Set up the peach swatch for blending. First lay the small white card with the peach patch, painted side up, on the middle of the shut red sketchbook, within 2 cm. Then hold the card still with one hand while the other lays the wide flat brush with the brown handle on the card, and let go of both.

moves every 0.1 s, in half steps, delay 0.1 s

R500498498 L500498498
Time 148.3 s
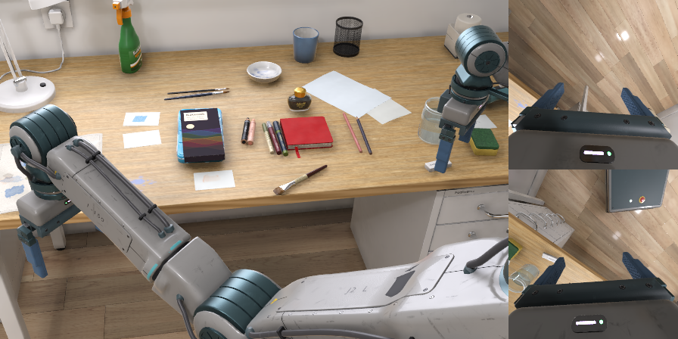C538 R591673481500600500441500419110e675650478 L425673416500600500441500419110e494649365

R489502508501498504500
R467512527505496509500
R439524549508494515500
R416536567511492520500
R400542577515488521500
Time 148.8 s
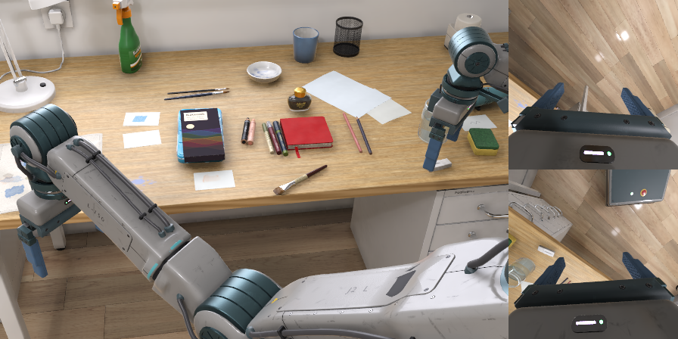C538 R585676487495600502443499418110e672654476 L425673416500600500441500419110e494649365

R394546580517486519500
R390548577519484517500
R389550575520480515500
R386552569520478511500
R383552560521474507500
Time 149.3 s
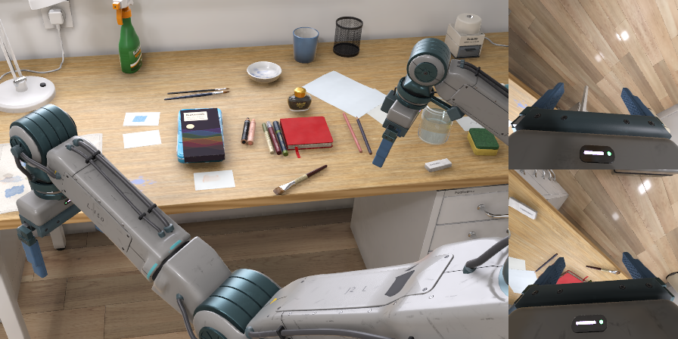C538 R563686504481598512453501412110e651670466 L425673416500600500441500419110e494649365

R379552549524470504500
R374552538524468500500
R372550526525464496500
R370546515523460494500
R366540501524456490500
